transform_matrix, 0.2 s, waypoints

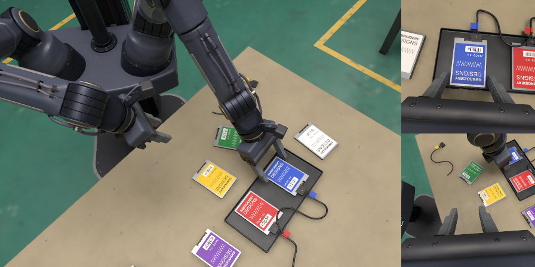R 431 199 192, -21 46 -86, 91 41 -1, 41. L 479 466 20, 37 37 -85, 71 -70 0, 77. Camera 859 309 878, -51 -2 -86, 10 99 -8
right matrix: -0.353 0.911 -0.213 0.431 0.788 0.412 0.458 0.199 0.505 -0.006 -0.863 0.192; gripper: 0.041
left matrix: 0.601 0.710 0.367 0.479 0.603 -0.704 0.374 0.466 0.524 -0.004 -0.852 0.020; gripper: 0.077

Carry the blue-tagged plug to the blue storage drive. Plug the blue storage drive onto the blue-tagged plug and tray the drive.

left matrix: 0.603 0.709 0.367 0.479 0.602 -0.705 0.374 0.466 0.524 -0.005 -0.852 0.020; gripper: 0.083
